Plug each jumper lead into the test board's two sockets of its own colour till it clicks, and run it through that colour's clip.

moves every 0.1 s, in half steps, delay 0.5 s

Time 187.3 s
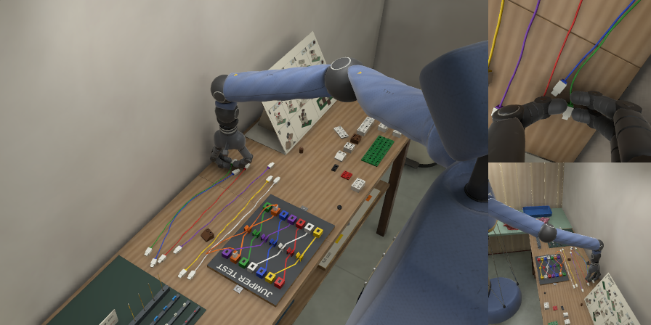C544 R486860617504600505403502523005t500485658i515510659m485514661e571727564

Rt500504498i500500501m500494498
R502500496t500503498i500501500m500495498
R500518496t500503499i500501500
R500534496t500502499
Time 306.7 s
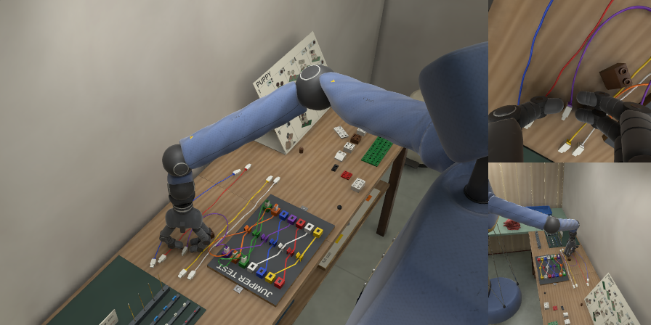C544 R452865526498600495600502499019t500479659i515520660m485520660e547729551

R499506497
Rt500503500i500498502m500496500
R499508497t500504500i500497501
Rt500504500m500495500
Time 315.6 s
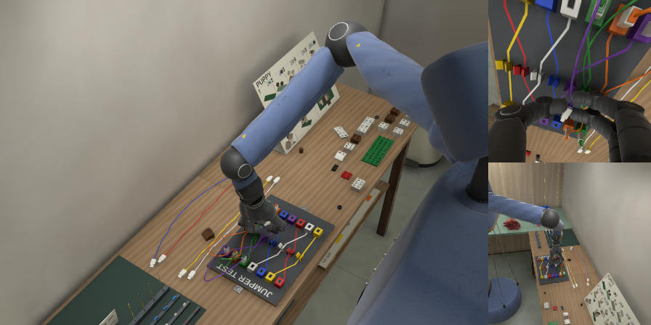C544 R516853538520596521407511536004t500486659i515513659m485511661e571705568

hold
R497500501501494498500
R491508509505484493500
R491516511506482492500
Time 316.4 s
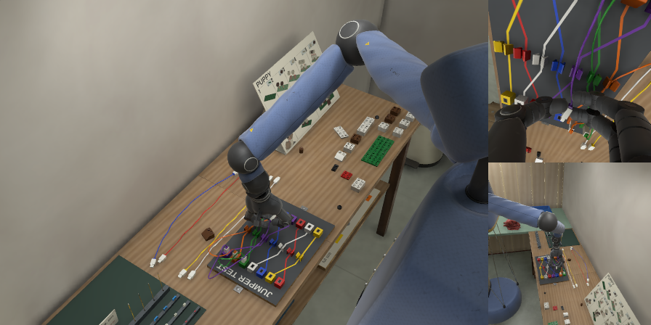C544 R518854542520595522406512533004t500486659i515513659m485511661e571706568

R506508492500508500500
R509506491501512498500
R509502489502512496500
R512498488502514496500
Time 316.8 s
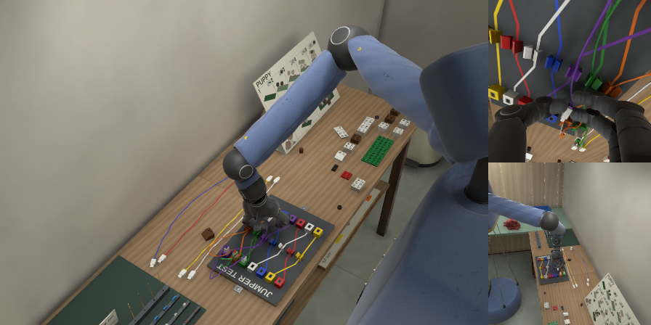C544 R517859544521594526405514526003t500486659i515512659m485511661e569709567

R517498486501516498500e502502501
R516498488499514497500e505502502
hold
hold
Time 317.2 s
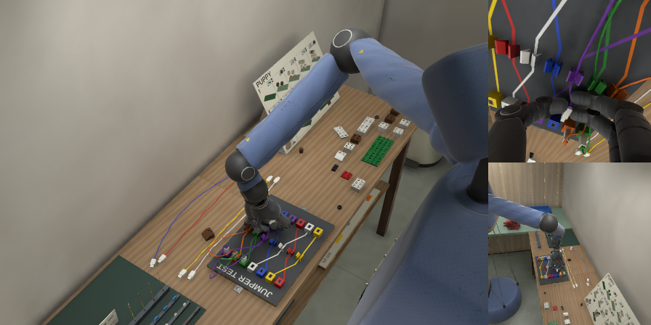C544 R519860543522594525406513532003t500486659i515511658m485511661e570711567

R501496498
hold
R504496495498500504500
R513494495494500508500
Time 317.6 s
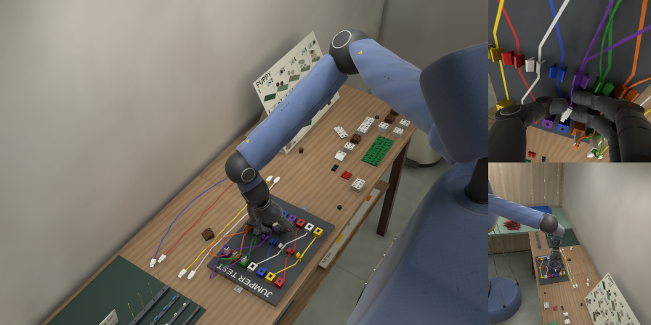C544 R521860541525594522410514542004t500486659i515513659m485511661e570711567

R523490497493500510500
R528486497
R523488497
R512492499
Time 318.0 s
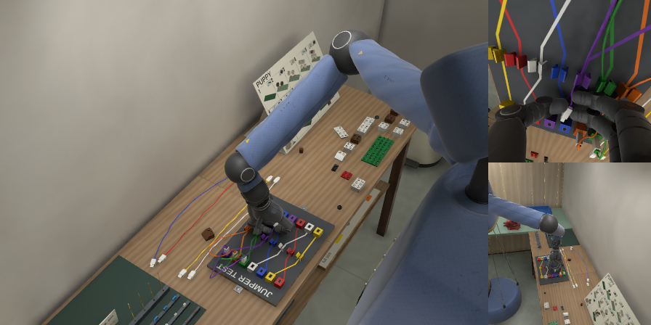C544 R522860541525594521410514542004t500486659i515513659m485511661e571711567

hold
hold
R504492502484498511500e555478518
R509486504468496523500e619468533
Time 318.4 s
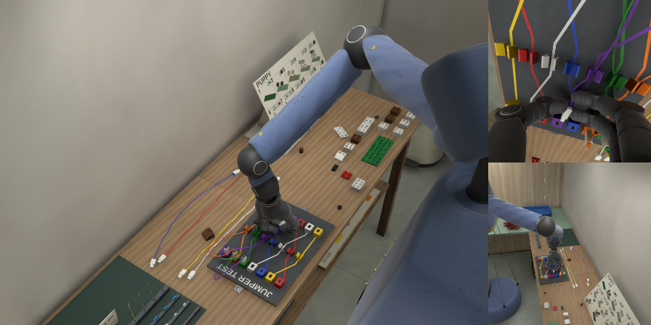C544 R527858540520596519410511541004t500486659i515513659m485511661e580709571

R512480507460496531500
R513484506459496532500
R510484507459494534500
R510484507455494537500e656512503
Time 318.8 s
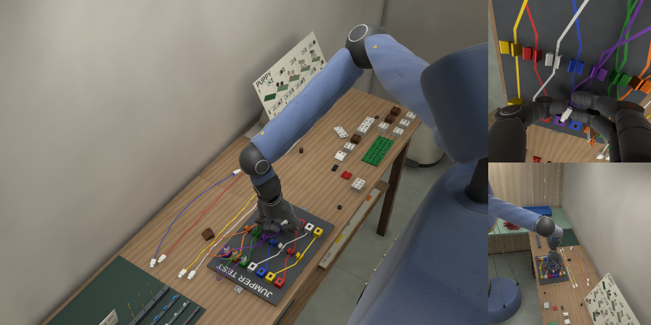C544 R527858540518597515409511540004t500486659i515513659m485511661e585707572

R510482507451494542500e642520495
R513484510447494546500e637532486
R518486514442494551500e616546481
R521488518442496553500e588554480
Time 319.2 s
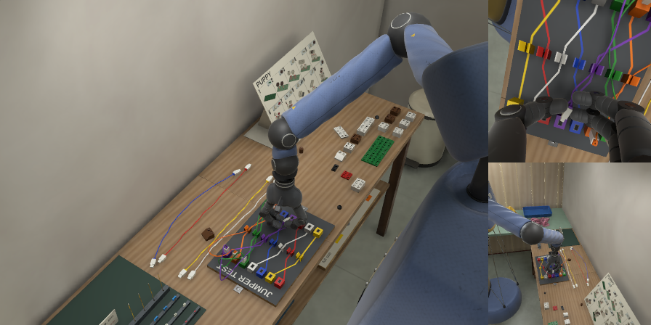C544 R529855541496599486406501535004t500486659i515513659m485511661e617706577

R520488520443496554500e557566479
R521492518446496553500e534580478
R519492517449498550500e512582479
R517494512456500544500e501586478
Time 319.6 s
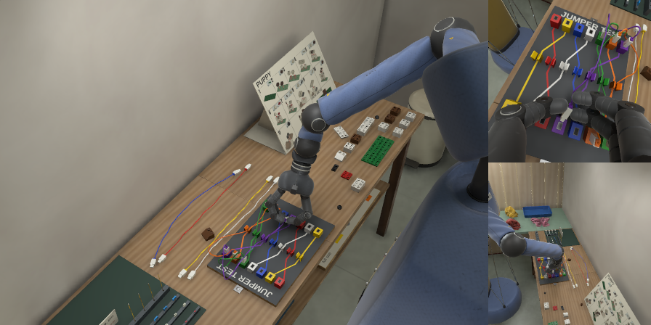C544 R530852542469581451407485533004t500486659i515513659m485511661e643711575

R517498510464500537500e503590473
R516500507473500527500e503586473
R510500502484502517500e502556481
Re500528491
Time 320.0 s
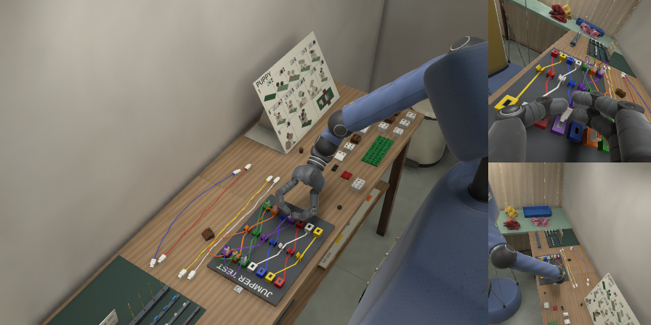C544 R533849546448541425415466540004t500486659i515513659m485511661e651725572

hold
hold
R500500500499502502500
R498502504
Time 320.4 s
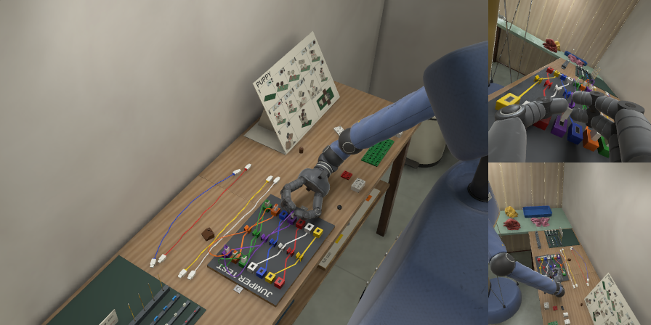C544 R536848548443515419422459548004t500486659i515513659m485511661e652738567

R499500502501502503500
hold
hold
R499498497
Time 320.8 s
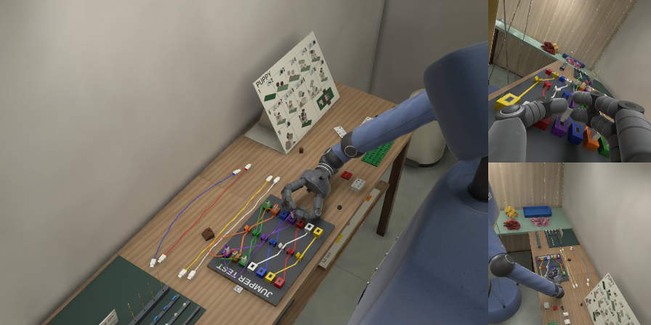C544 R536848548442513420423458549004t500486659i515513659m485511661e652740567

R499500497
R500502496
R498502495
hold
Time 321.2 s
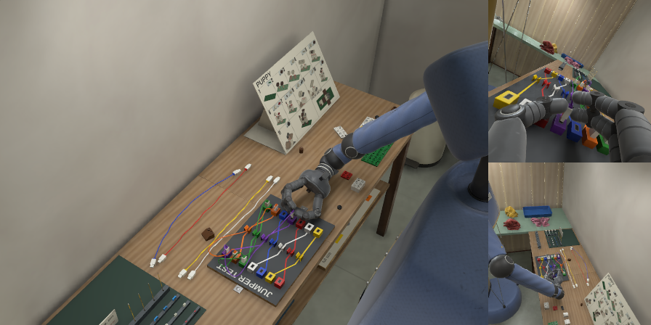C544 R536849549441513420424457549004t500486659i515513659m485511661e653740567

R497500497
R499502497
R502502496
R502502496
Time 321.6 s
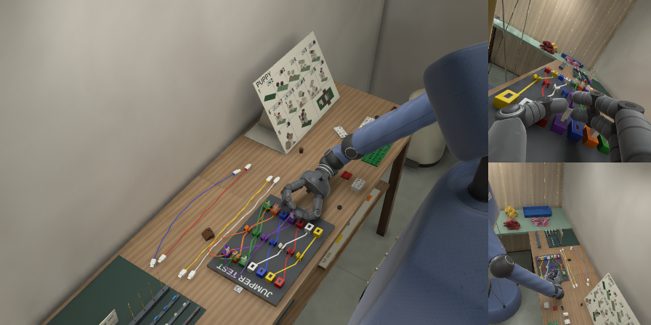C544 R536850549441513420424457549004t500486659i515513659m485511661e652741566

R502502496
hold
hold
R500500500
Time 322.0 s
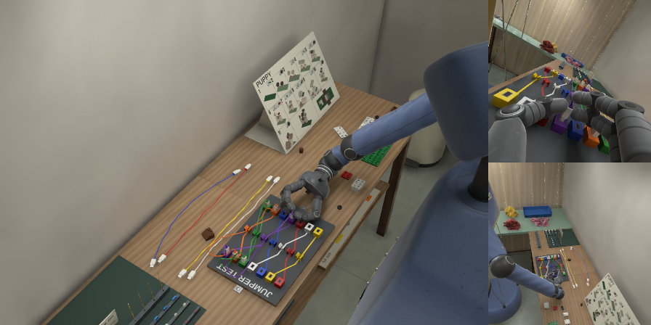C544 R535850549441513420424457549004t500486659i515513659m485512661e652742566

R502498501t500502498i500499500m500496498
Rt500508495i500495498m500492496
Rt500514491i500490495m500486492
Rt500519487i500486492m500482489
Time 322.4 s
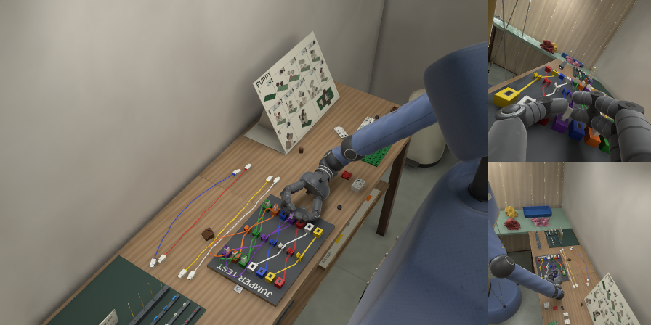C544 R535851548441513420424457549004t500486659i515513659m485512661e651742566

Rt500519487
R499500497t500519487i500492496m500480489
R498504499t500520486i500495498
R498504499m500479488
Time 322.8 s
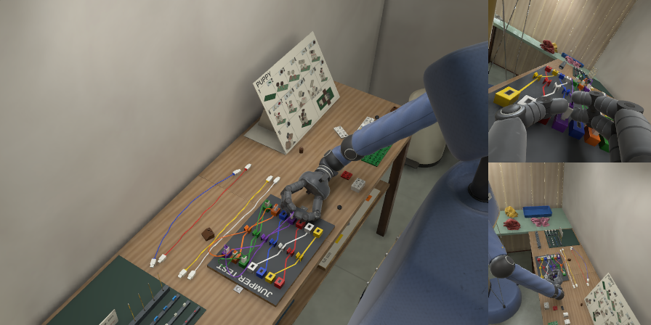C544 R536851549441513420424457549001t500487659i515509658m485512661e651742566

R500506500i500494498m500479489
hold
hold
hold
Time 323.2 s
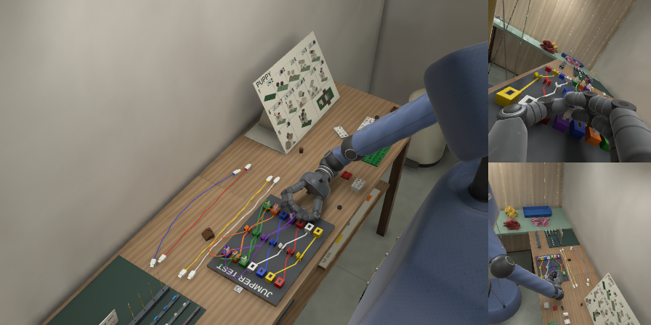C544 R536851549441513420424457549000t500489659i515502654m485512661e651742566

R501506498
Rt500519486i500494496m500477488
R503506497
hold
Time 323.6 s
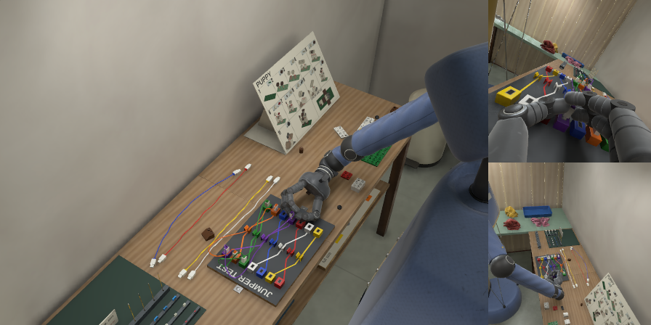C544 R536851549441513420424457549000t500490659i515501655m485513662e651742566

R503508497
R503510497
hold
hold
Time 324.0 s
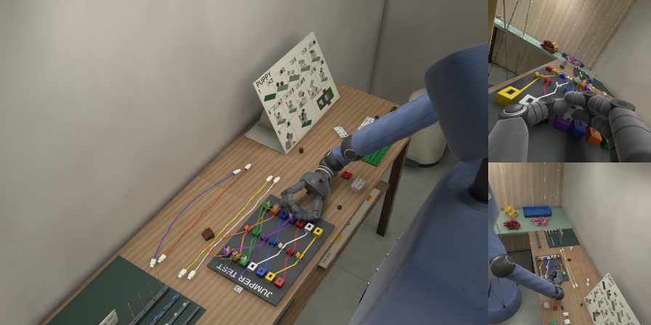C544 R536852549441513420424457549000t500490659i515501656m485513662e651742566

R502504496
R502500496t500519486i500493496m500479489
R502498496t500513490i500498498m500482490
Rt500502496i500506502m500492495
Rt500494499i500512504m500500497
Rt500493500i500513505m500501498
Rt500493500i500512504m500501498
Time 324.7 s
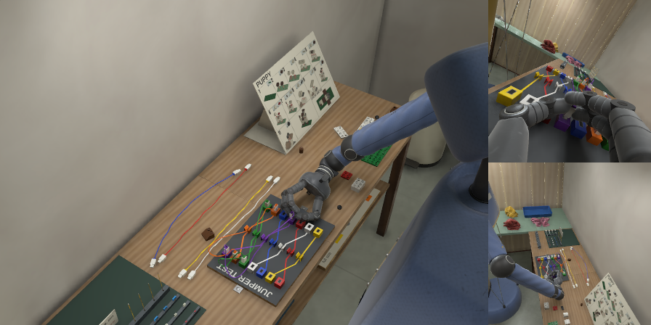C544 R536852549441513420424457549000t500491659i515502656m485514663e651742566

Rt500493501i500509503
Rt500493501m500500498
Rt500490502i500503500m500503499
R502500496t500490502i500501499
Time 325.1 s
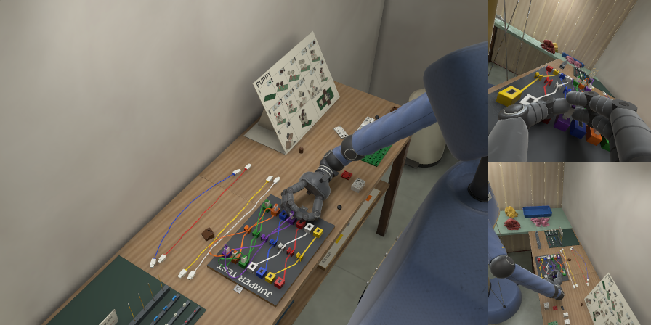C544 R536851549441513420424457549000t500489658i515508658m485514661e651742566

R504498500t500489502m500503501
R507498503
R510496507t500491502i500502500m500502501
R511488509m500502500
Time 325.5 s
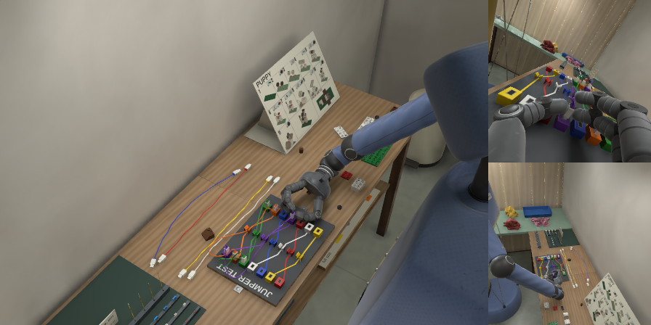C544 R536851549441513420424457549009t500485657i515518661m485515659e652742566

R510482511t500498501
R506486507500500500500t500504500
R502492501t500506499
hold
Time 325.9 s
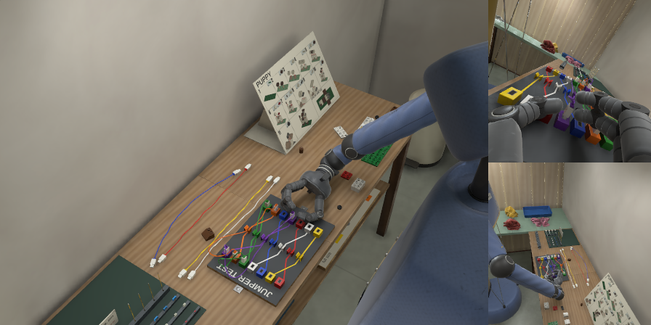C544 R537851550441513420424457549020t500476658i515518660m485518660e652741566

Rt500503500
R501494498
R506474501t500501500
R513450501501502498500
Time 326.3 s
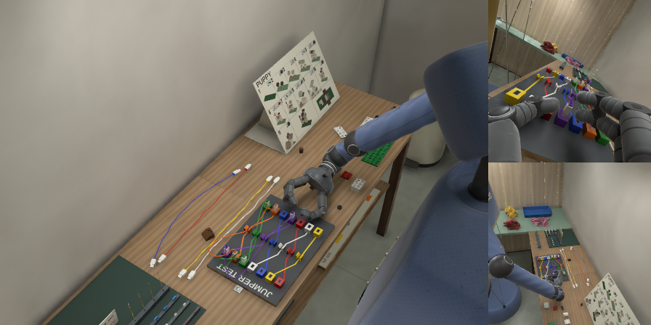C544 R539849552441513420424457549023t500474659i515520660m485520660e654740567

R516438494507508490500
R518442484512518479500
R513462481516530468500e591428488
R505486485521540463500e587440482
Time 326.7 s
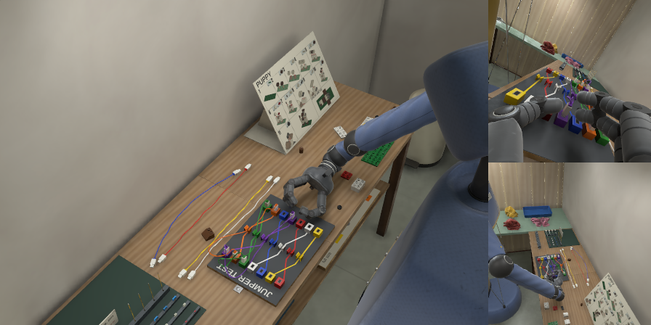C544 R539848552441513420424457549020t500478659i515520660m485520660e655738567

R499498488521546461500
R499502488521552468500
R499500488519556476500
R499500487517558481500
